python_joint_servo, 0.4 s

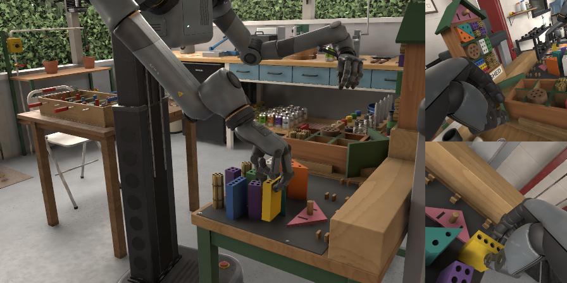R joints 31 93 -82 103 7 -19 100, 499 -460 106, 1 0 -100, 98 -17 1, 16, tips 17 30 124, 25 62 125, 6 63 124, -13 40 62. L joints 18 33 0 89 93 -78 -44, 570 204 210, -7 -53 -85, -52 74 -42, 10, tips 17 -34 123, 25 -60 124, 6 -60 125, -14 -60 121. Torso joints 785. Base. Camera 702 -1224 441, -38 88 -29, 92 39 -3
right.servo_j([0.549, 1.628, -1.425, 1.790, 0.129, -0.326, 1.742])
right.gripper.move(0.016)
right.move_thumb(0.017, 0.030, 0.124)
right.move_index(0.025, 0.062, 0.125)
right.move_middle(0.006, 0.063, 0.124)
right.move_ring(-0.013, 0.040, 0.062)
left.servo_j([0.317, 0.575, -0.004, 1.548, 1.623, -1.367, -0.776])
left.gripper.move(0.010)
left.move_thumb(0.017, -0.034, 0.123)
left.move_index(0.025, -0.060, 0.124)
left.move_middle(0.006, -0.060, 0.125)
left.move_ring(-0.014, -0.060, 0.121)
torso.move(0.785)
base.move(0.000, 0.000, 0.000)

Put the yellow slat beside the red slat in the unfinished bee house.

right.servo_j([0.725, 1.814, -1.463, 2.055, 0.435, -0.438, 1.515])
right.gripper.move(0.001)
right.move_thumb(0.017, 0.034, 0.123)
right.move_index(0.025, 0.060, 0.124)
right.move_middle(0.006, 0.061, 0.124)
right.move_ring(-0.013, 0.040, 0.063)
left.servo_j([0.319, 0.575, -0.005, 1.546, 1.623, -1.367, -0.776])
left.move_thumb(0.016, -0.034, 0.124)
left.move_index(0.024, -0.060, 0.125)
